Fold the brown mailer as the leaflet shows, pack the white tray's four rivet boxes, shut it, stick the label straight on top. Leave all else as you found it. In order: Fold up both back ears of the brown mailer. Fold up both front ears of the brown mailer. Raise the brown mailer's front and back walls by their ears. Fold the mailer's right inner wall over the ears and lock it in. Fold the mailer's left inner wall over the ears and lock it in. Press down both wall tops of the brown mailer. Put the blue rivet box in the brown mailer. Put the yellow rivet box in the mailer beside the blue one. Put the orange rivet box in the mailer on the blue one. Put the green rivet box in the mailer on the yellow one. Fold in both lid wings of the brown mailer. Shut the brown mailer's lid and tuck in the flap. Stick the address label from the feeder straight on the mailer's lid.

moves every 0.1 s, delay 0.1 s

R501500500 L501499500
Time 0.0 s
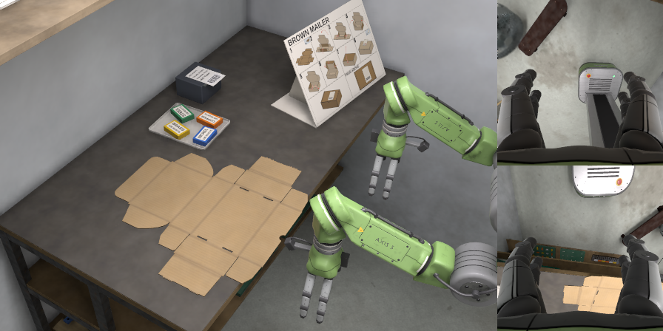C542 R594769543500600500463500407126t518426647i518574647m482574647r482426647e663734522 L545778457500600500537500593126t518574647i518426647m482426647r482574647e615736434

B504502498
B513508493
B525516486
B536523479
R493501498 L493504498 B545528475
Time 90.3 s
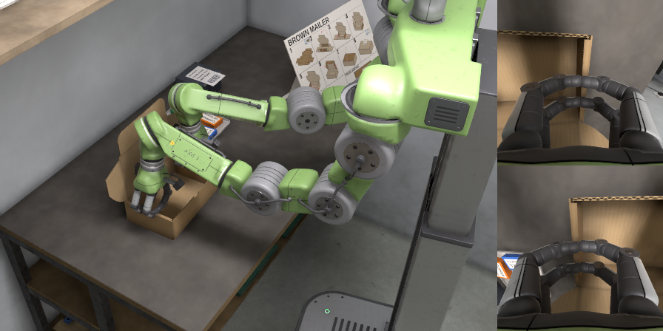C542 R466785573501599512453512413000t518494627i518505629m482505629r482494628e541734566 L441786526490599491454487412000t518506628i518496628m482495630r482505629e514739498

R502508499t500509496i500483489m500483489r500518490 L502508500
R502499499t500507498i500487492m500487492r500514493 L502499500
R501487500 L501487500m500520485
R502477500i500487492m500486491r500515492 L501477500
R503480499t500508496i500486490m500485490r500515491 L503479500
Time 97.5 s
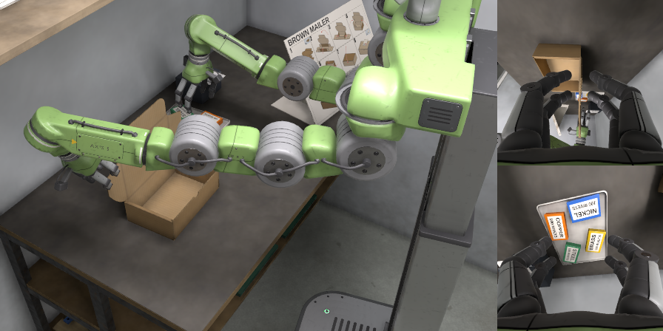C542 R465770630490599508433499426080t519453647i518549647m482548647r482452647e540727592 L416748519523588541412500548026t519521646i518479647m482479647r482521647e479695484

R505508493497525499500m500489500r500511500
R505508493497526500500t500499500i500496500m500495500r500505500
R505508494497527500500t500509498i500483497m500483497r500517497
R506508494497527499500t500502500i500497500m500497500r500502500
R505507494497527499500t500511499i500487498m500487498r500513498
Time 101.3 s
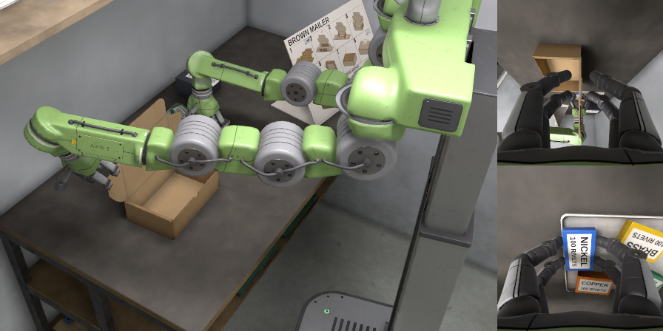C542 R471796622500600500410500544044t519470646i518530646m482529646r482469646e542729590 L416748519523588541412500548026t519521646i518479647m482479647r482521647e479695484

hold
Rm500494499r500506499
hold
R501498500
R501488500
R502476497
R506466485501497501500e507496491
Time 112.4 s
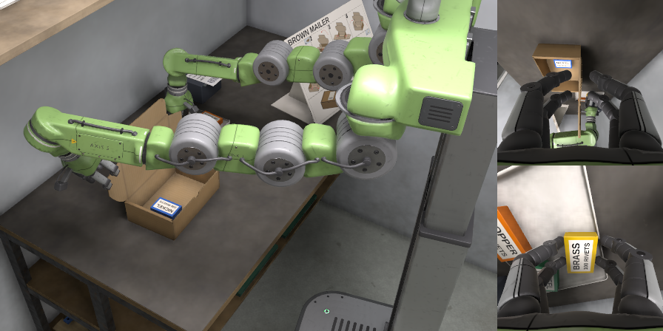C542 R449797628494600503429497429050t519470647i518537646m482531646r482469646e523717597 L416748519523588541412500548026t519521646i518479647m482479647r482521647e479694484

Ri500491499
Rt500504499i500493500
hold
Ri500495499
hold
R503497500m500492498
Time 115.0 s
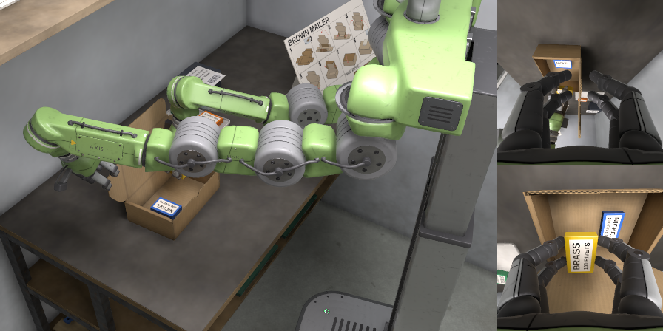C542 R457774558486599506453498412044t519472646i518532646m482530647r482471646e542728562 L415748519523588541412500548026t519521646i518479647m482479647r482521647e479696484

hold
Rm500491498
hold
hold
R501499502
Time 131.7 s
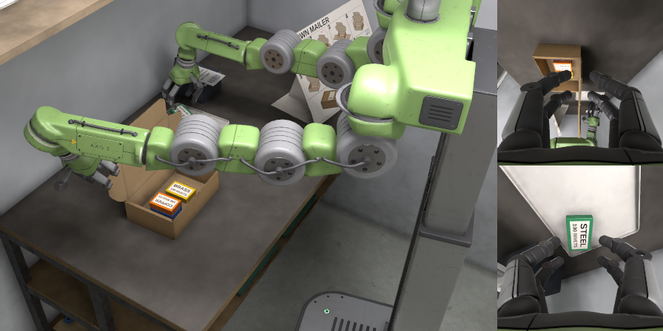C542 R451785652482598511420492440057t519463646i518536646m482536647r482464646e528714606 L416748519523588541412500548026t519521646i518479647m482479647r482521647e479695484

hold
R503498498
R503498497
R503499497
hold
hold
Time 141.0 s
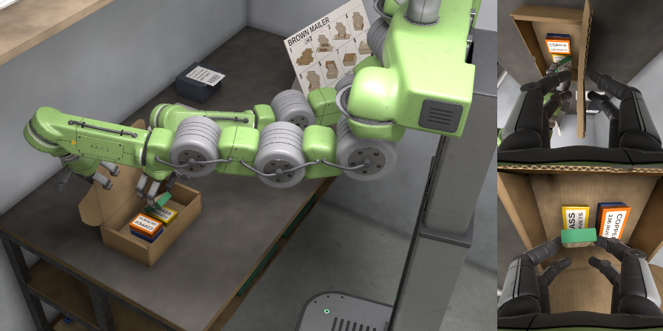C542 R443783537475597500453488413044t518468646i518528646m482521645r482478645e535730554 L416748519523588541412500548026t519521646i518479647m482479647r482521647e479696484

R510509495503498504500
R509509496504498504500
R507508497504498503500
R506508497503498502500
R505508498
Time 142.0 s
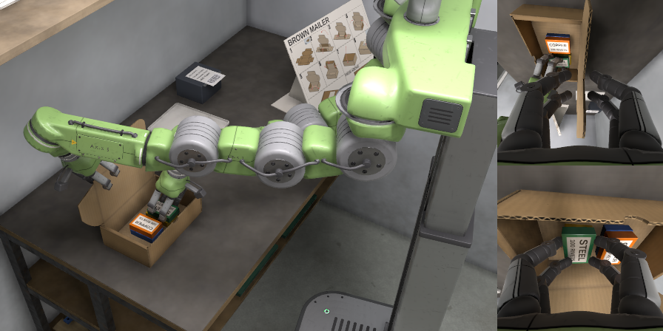C542 R448790534469595507458493409044t518468646i518528646m482521645r482478644e542736552 L416748519523588541412500548026t519521646i518479647m482479647r482521647e479696484

Rt500504499i500496499
Rt500501500i500499500
Rt500499500i500501500m500501500r500499500
Rt500498500i500501500m500502500r500498500
R501499501500500500500t500498500i500502500m500503500r500497500
Rt500497500i500502500m500503500r500496500
Rt500497500i500503500m500503500r500496500
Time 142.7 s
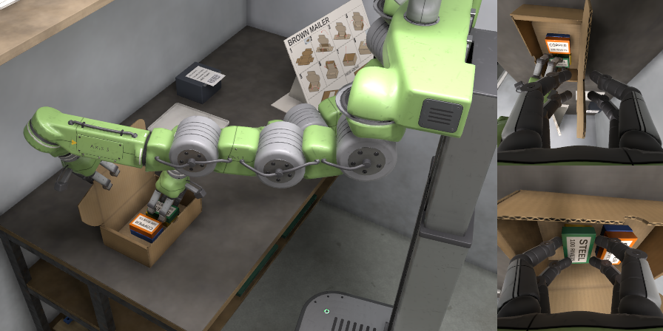C542 R448790534469595507458493409048t518466647i518530647m482523645r482477644e542736552 L416748519523588541412500548026t519521646i518479647m482479647r482521647e479696484

Rt500499500
Rt500502500m500502500r500497501
Rt500502500
R502500501
hold
R502496502500501499500
R501485502499504497500
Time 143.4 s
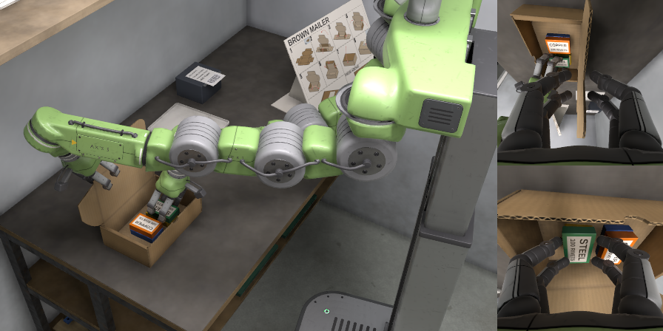C542 R448790534469595507458493409051t518466647i518533646m482526645r482474645e542736552 L416748519523588541412500548026t519521646i518479647m482479647r482521647e479696484

R499472503497506496500i500501500m500503501r500496501
R502460508497506496500m500506501r500494501
R506456517498502498500m500507501
R514465531499492502500i500501500m500505501r500496501
R519477540499483507500m500503501
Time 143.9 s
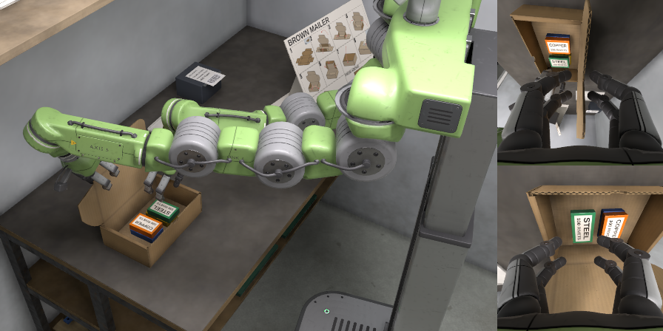C542 R450772542472596504456491411052t518466647i518534646m482533646r482467646e542730555 L415748519523588541412500548026t519521646i518479647m482479647r482521647e479696484

R520486541498478510500m500502501
R517491538498476511500r500499500
R514494534498475512500
R512494532498475512500
R511494531499475512500
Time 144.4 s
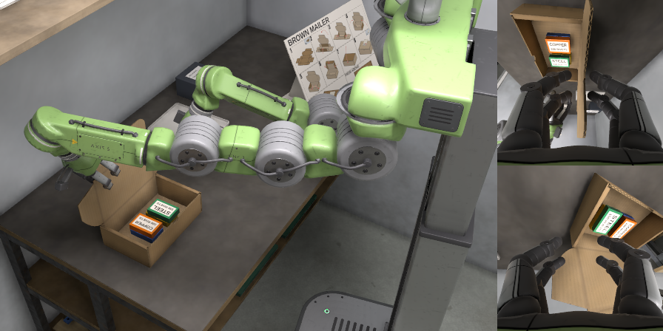C542 R458766561455588484501483401052t518466647i518534646m482534647r482466646e558741568 L416748519523588541412500548026t519521646i518479647m482479647r482521647e479696484

R509494530499475512500
R508495530498475512500
R508494531498475512500
R507494532498474512500
R506494532498474512500
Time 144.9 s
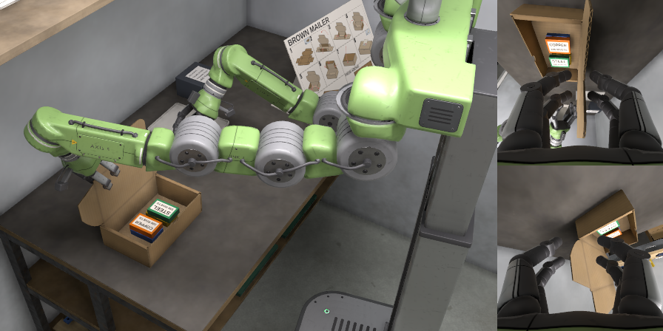C542 R462763575449577461545485412052t518466647i518534646m482534647r482466646e562744576 L416748519523588541412500548026t519521646i518479647m482479647r482521647e479696484

R505493534498475512500
R505492535498476512500
R505492536498477511500
R505492535499480509500
R505492531499487506500
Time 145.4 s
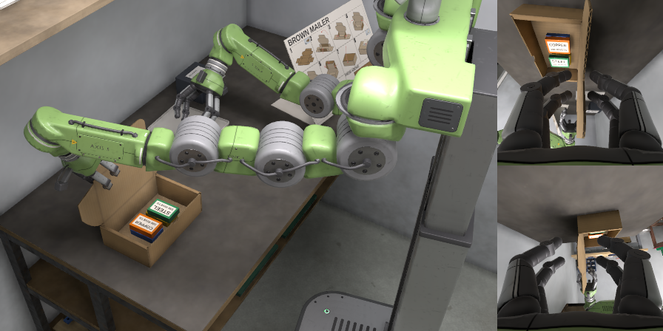C542 R465759595458564436583498444052t518466647i518534646m482534647r482466646e554737594 L416748519522588541412500548026t519521646i518479647m482479647r482521647e479696484

R505494524500494503500
R504496512
R502498503500500500500
R501499499
hold
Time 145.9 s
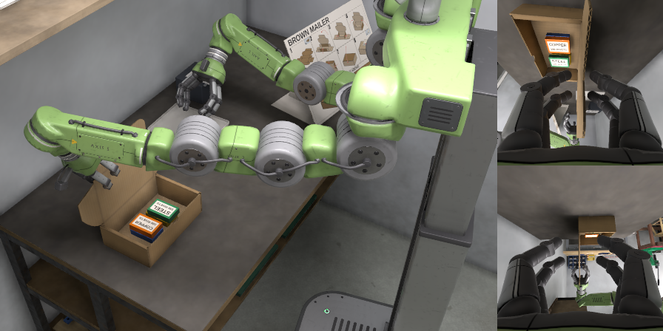C542 R466757601460563433586500449052t518466647i518534646m482534647r482466646e552734598 L416748519522588541412500548026t519521646i518479647m482479647r482521647e479696484

hold
hold
R500499499
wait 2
R501500499
B501506500
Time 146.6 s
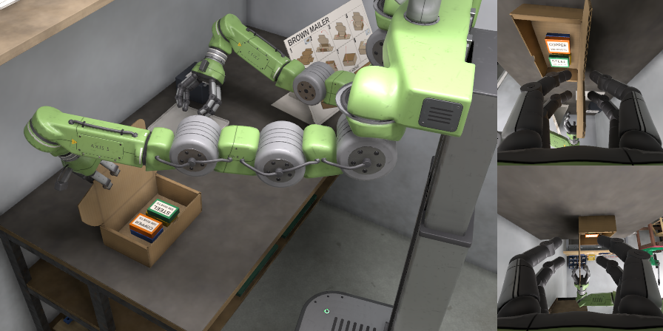C542 R465757601460563433586500449052t518466647i518534646m482534647r482466646e552734598 L416748519523588541412500548026t519521646i518479647m482479647r482521647e479696484

B504518500
B508533500
B511544500
B512549500
B511546500
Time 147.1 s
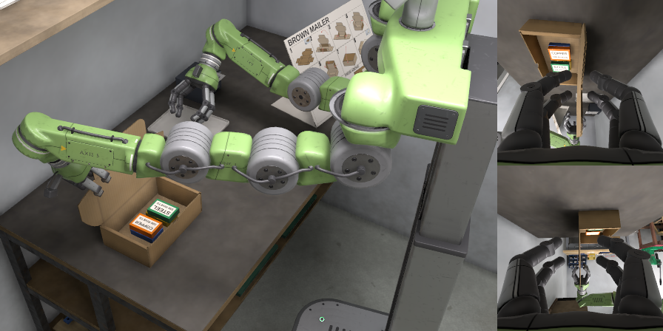C542 R457757588460563433586500449052t518466647i518534646m482534647r482466646e542734583 L408748507522589541412500548026t519521646i518479647m482479647r482521647e469696468

B508535500
B504519500
hold
hold
hold
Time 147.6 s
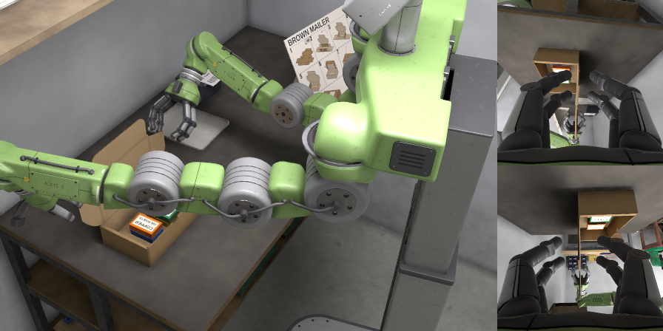C542 R449757576460563433586500449052t518466647i518534646m482534647r482466646e536734574 L399749494523588541412500548026t519521646i518479647m482479647r482521647e464696460

hold
hold
hold
hold
hold
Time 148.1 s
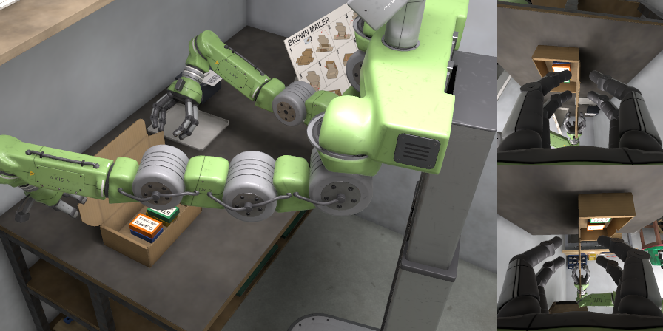C542 R450757577460563433586499449052t518466647i518534646m482534647r482466646e536734574 L400748495523588541412500548026t519521646i518479647m482479647r482521647e464696460

hold
hold
R498504495t500506500i500495500m500494500r500505500 L507508506500501500500t500498500i500503499m500503499r500497499
R493509489t500511500i500489500m500489500r500511500 L511517512500502500500t500495498i500509497m500508497r500492497
R492512486t500512500i500488500m500488500r500512500 L513522515500502500500t500499499i500503499m500503499r500497499
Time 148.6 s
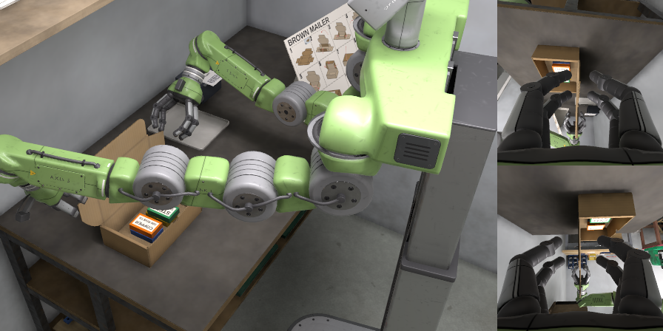C542 R450758577460563433586500449050t518467647i518533646m482534647r482466646e536735574 L401749497523588541412500548025t519521646i518480647m482479647r482520647e464697461

R492512486t500501500i500498500m500498500r500502500 L513521516500502500500t500501501i500498501m500498501r500502501
R494511488t500507498i500489497m500489497r500511497 L512521515
R495509489t500502500i500498500m500497500r500502500 L511520514501501501500t500501501
R497508491t500504499i500494499m500493498r500506499 L510518510
R498506493t500512496i500483494m500483494r500517494 L507514507
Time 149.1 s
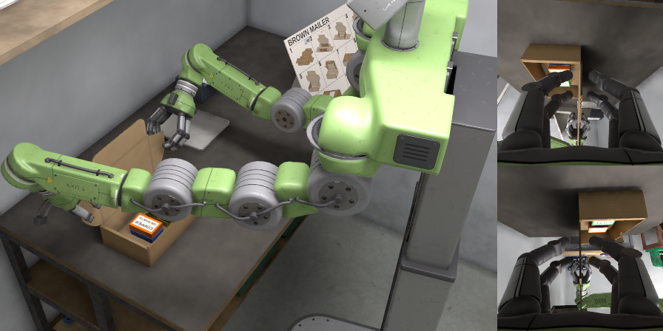C542 R445765569460563433586499449025t518479646i518520646m482520646r482480646e535738570 L407763506524588540414500551024t519520647i518481647m482480647r482519647e469711465

R499502495t500501500i500499500m500499500r500501500 L504507503500500500500
R500500498t500508498i500490497m500489497r500510497 L503502501
Rt500494503i500509504m500509504r500491504
hold
hold
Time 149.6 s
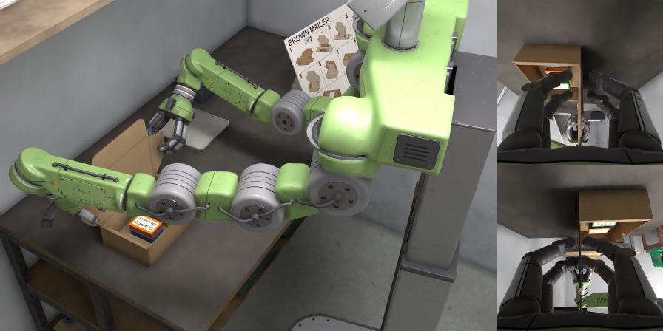C542 R444766568460563433586500449010t518486644i518512644m482511644r482488644e535739570 L408766507524588540414500551024t519520647i518480647m482480647r482520647e469712466

hold
L503499498
L504499497
hold
L502498499
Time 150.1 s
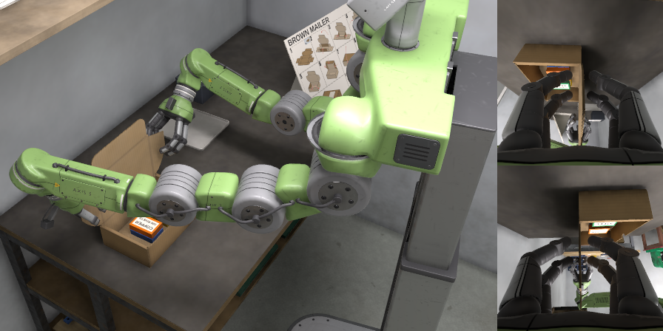C542 R444766568460563433586500449024t518480647i518520647m482519647r482480647e535739570 L408766507524588540414500551024t519520647i518480647m482480647r482520647e470713466

hold
hold
Rt500505500i500495500m500495500r500505500 Lt500495500i500505500m500505500r500495500
hold
Rt500505500i500495500m500495500r500505500 Lt500495500i500505500m500505500r500495500
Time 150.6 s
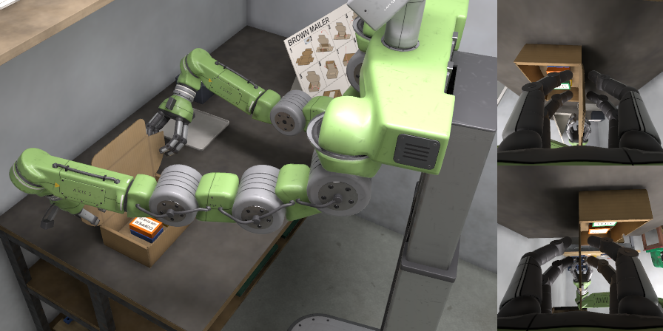C542 R444766568460563433586500449017t518483647i518517647m482516647r482483647e535739570 L408766507524588540414500551017t519517647i518483647m482483647r482517647e470713466

Rt500505500i500495500m500495500r500505500 Lt500495500i500505500m500505500r500495500
Rt500505500i500495500m500495500r500505500 Lt500495500i500505500m500505500r500495500
Rt500505500i500495500m500495500r500505500 Lt500495500i500505500m500505500r500495500
Rt500505500i500495500m500494500r500505500 Lt500495500i500506500m500505500r500495500
Rt500505500i500495500m500494500r500505500 Lt500495500i500506500m500505500r500495500
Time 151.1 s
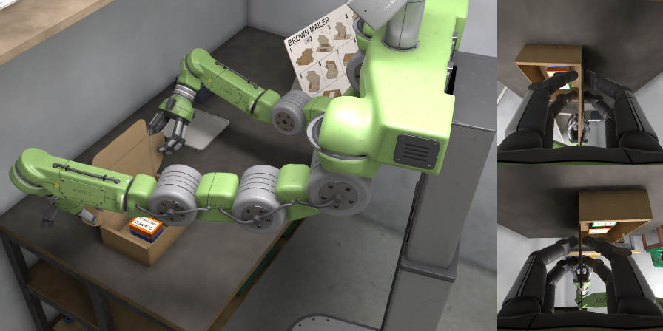C542 R444766568460563433586500449004t518490647i518511647m482510647r482489647e535739570 L408766507524588540414500551005t519510647i518490647m482489647r482511647e469713466

Rt500505500i500495500m500497500r500505500 Lt500495500i500506500m500505500r500494500
Rt500504498i500494498m500494497r500505498 Lt500497499i500506498m500505498r500495498
Rt500513493i500482490m500480489r500518490 Lt500488493i500519490m500517491r500482490
Rt500521487i500470480m500469480r500529481 Lt500479487i500530480m500529482r500470481
R502499499500502501500t500523485i500467477m500466477r500532478 L503499499500497500500t500476485i500534476m500532478r500467477
R504499498500508501500i500468479r500531480 L505498498500492500500t500477486i500533477m500531479r500468478
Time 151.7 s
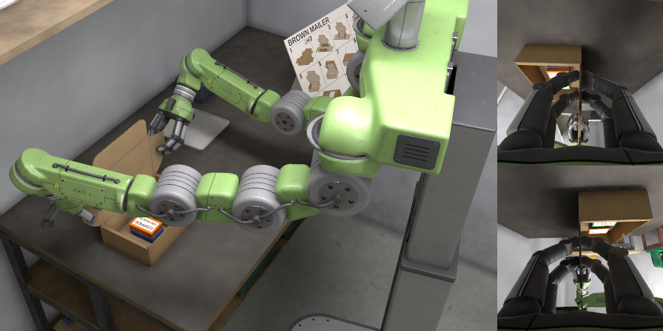C542 R444766568460563433586500448000t518494646i518507646m482507646r482494646e535739570 L408766507524588540414500550000t519506646i518494646m482494646r482507646e470714465

R507499496500514500500r500530480 L508498497500486501500i500532478r500468479
R509499495501518500500t500522487m500467479 L509498496501482501500
R509499493501521501500 L510498496501480500500
R509499492500523501500 L510498497501478500500
R508500491500523502500 L510498498501477501500
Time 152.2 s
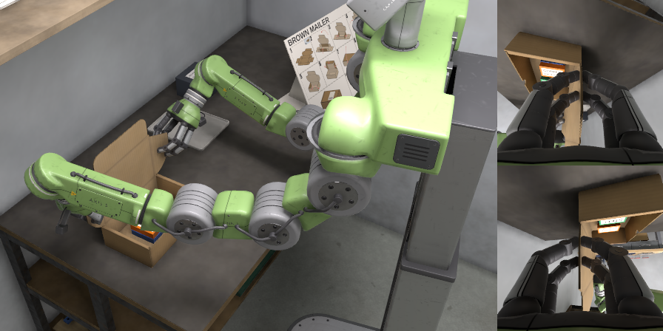C542 R447766566441563449566501425000t518494646i518506646m482507646r482494645e550749559 L411766505510588546403499523000t519507646i518494646m482494646r482506646e481727462

R507500490500523502500 L510499499502476502500
R507500490500524503500 L511499500503476502500
R507501489500524503500 L511499500503476502500
R506502488501524504500 L511500501503477502500
R505502488501524504500 L511500502504477502500
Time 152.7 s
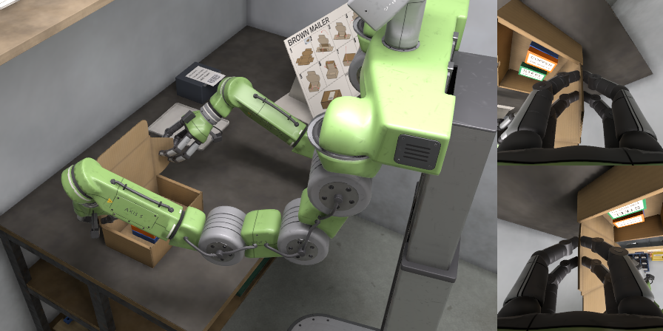C542 R449767562424561476532503405000t518494646i518506646m482507646r482494645e565754549 L415766505488587548402496483000t519507646i518494646m482494646r482506646e494738460

R505502488500524505500 L511500502505477502500
R504503488500523505500 L511501502505477503500
R503503488500523506500 L511501503505477503500
R502503488500523507500 L511501504506477503500
R501504488500523507500 L511502505507477503500
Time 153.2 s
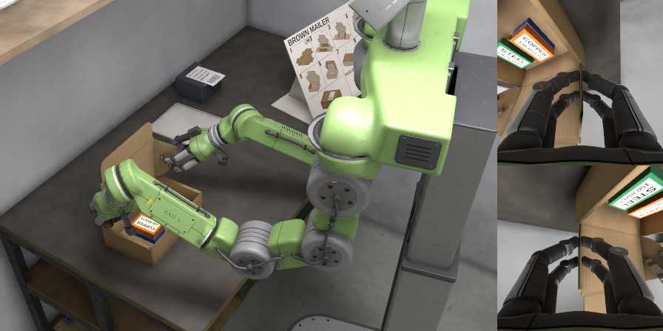C542 R451767557417554512489505401000t518494646i518506646m482507646r482494645e577757543 L420767505464583543418494443000t519507646i518494646m482494646r482506646e510748460

R500504488499523507500 L510502505507477503500
R501505489501521510500 L510504503508480505500
R504508491504515514500 L511507500510487510500
R506510493507508516500 L512509498511493514500
R508512494509503517500 L512511496511497517500
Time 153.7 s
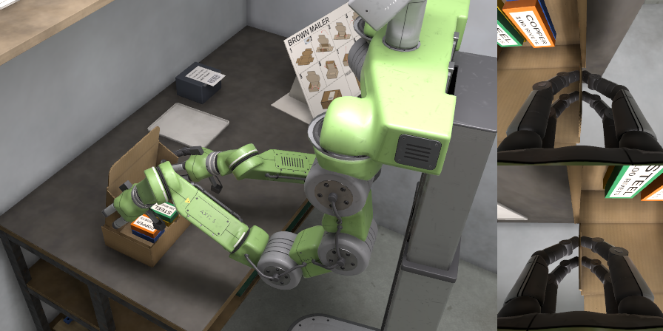C542 R452770552419539544452501412000t518494646i518506646m482507646r482494646e577760543 L424769507442572537445498416000t519506646i518494646m482494646r482506646e526756458

R508513495509501517500 L511512495510500517500
R506512496508500515500 L508511496509501515500
R504508497506499510500 L505508497506500510500
R502504499504500505500 L503505499503500505500
hold
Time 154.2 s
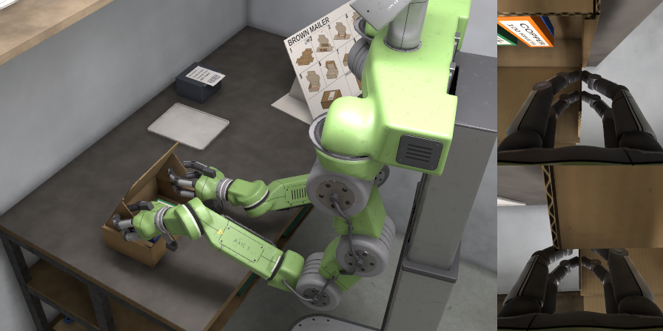C542 R455775550414511549450501413000t518494646i518506646m482506646r482494646e582764544 L428773505425549545448499415000t519506646i518494646m482494646r482507646e544763451

hold
R500500501500500500500
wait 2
Lt500487493i500519490m500518491r500481490
L501500501t500499499i500502499m500502499r500498499
Lt500501500i500499500m500499500r500501500
Lt500501500i500499500m500499500r500501500
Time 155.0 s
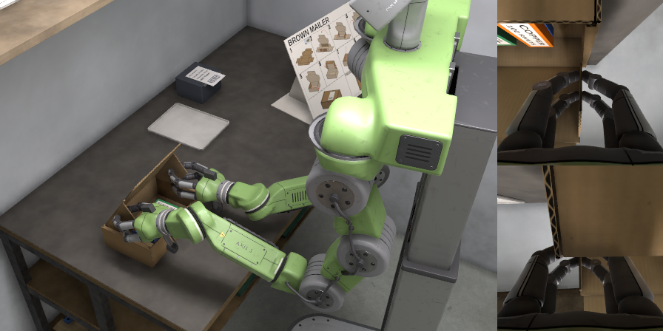C542 R455775550414509550450500413000t518494646i518506646m482506646r482494646e582764544 L428773505424547545448499415000t519508646i518494646m482494646r482508646e545763450

Lt500501500i500498500m500498500r500501500
Lt500502500i500498500m500498500r500501500
Lt500507499i500491500m500492500r500507499
L501500500t500514499i500486500m500486500r500515499
Lt500520499i500482500m500482500r500519499
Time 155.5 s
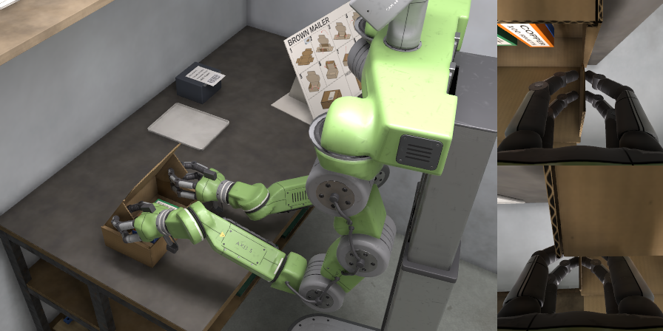C542 R455775550414509550450501413000t518494646i518506646m482506646r482494646e582764544 L428773505425547546448499415011t519514646i518488646m482488646r482513646e545763450

Lt500519500i500481500m500480500r500519500
Li500485500m500485500r500514500
Li500490500
hold
hold
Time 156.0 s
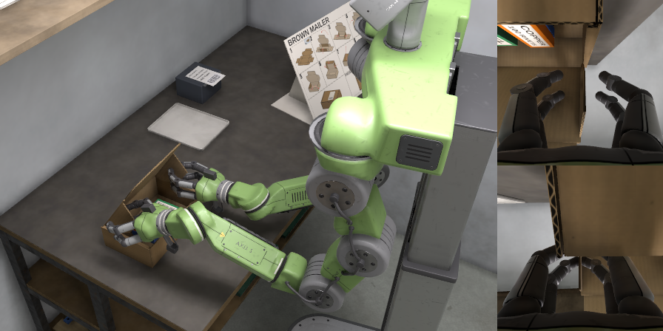C542 R455775550414509550450501413000t518494646i518506646m482506646r482494646e582764544 L428773505425547546448499415055t519536646i518465646m482465646r482535646e545763450

hold
hold
L506496496
L517490489t500500501r500500501
L526482481500501500500
L530472475498502499500
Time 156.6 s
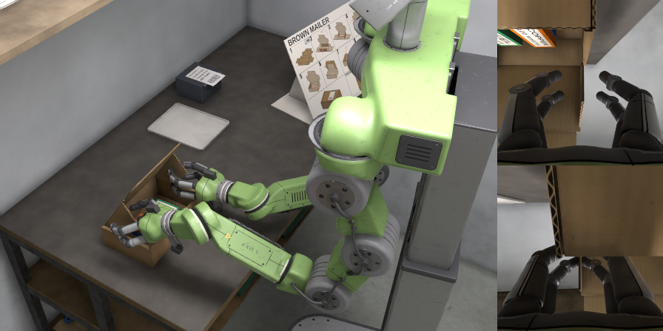C542 R455775550414509550450501413000t518494646i518506646m482506646r482494646e582764544 L433771502425547546448499415055t519536646i518465646m482465646r482536646e548763449

L523466475495505497500e506495501
L509463479489512493500e472495508
Re500500500 L498465482485517491500e447487510
R500500500 L491467482483520491500
L488470483483521491500
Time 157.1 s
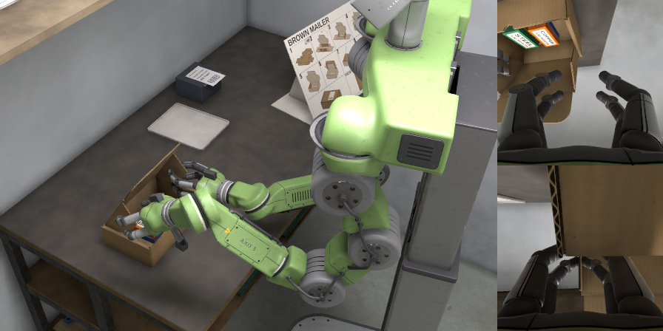C542 R455775550414509550450501413000t518494646i518506646m482507646r482494646e582764544 L440754490439562550432491427055t519536647i518465646m482465646r482536647e544759450

L486470486484522493500
L486470492484522494500
L486471500484522496500
L488474510484522497500
L491478519484521498500
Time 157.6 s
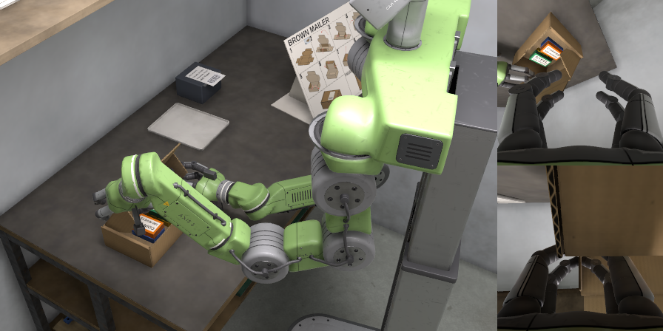C542 R455775550414509550450501413000t518494646i518506646m482506646r482494646e582764544 L432738487470583546406483469055t519536647i518465646m482465646r482536647e509736453

L495483526484521499500
L499488530484522499500
L502492531484522499500
L505494533484521499500
L506497535483520498500
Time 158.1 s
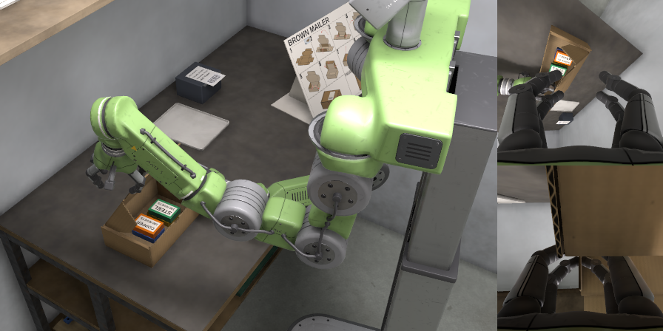C542 R455775550414509550450501413000t518494646i518506646m482507646r482494646e582764544 L431732500486594530402482510055t519536647i518465646m482465646r482536647e501720462

L507500537483520497500
L508503538483519496500
L509506540484518495500
L510511537488514496500
L509518528
